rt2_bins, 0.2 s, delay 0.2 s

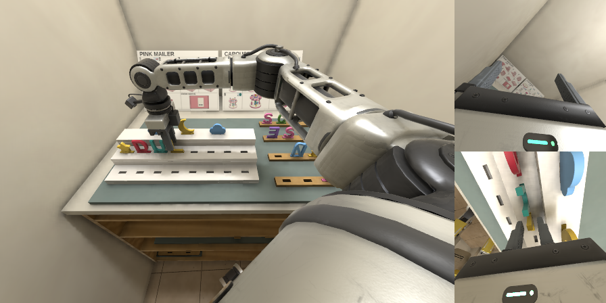R 517 -139 107, 0 0 -100, 79 -61 0, 28. L 458 83 763, 83 -54 -14, -38 -74 56, 110. Base. Head -38 44. Camera 105 -51 434, 57 -44 -69, -62 -79 0

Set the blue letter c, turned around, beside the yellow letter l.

0 119 98 153 131 123 88 189 128 128 128 128 128 128 0 128 128 128 128 128
